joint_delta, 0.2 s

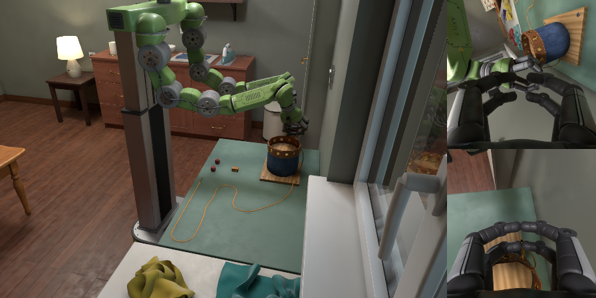R joints -13 17 49 45 51 -105 51, 664 10 956, 31 37 -88, 95 -10 29, 0, tips 18 -7 130, 18 6 129, -18 8 130, -18 -8 131. L joints 14 7 39 60 115 -116 -57, 595 75 1029, 22 -94 -25, 29 30 -91, 13, tips 18 15 131, 18 -15 131, -18 -15 131, -18 15 131. Torso joints 716. Base. Camera 802 -1394 1638, -29 82 -49, 94 33 0

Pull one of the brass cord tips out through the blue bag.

R530470510523585507436500t500501500i500498499m500497498r500503498 L500500500500500500500501t500500500i500500500m500500500r500500500 B500500500
